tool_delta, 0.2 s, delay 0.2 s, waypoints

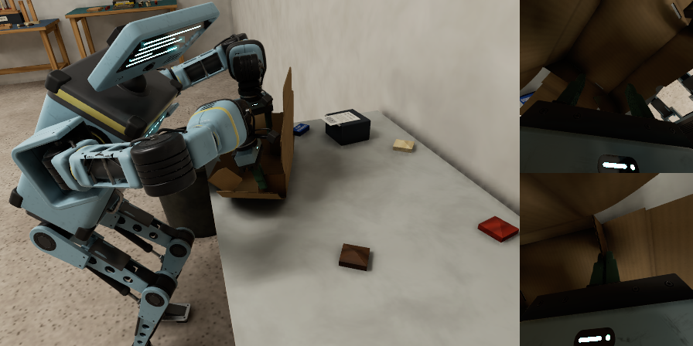R -29 552 870, 29 96 -5, -15 0 -99, 2. L -42 491 1052, 6 100 0, -94 6 -35, 72. Base. Camera 1396, -3 51 86, 100 7 0

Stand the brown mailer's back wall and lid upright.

R500499502500498499498 L453513478505502540500 B500500500
